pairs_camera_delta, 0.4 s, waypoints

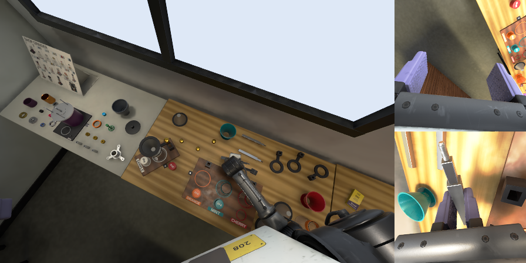R 211 163 847, 32 4 95, -16 99 1, 15. L -438 172 298, 0 36 93, 94 -32 12, 94. Base. Head -20 69. Camera 962, 0 -36 -93

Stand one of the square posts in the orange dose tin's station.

R: position x=-48 y=-5 z=-32 rotation rx=+3.5 ry=+12.0 rz=-22.1 grip=-15 | L: position x=+0 y=+0 z=+0 | base forward=+0 left=+0 turn_left=+0.0 | head pan=+0.1 tilt=+0.0
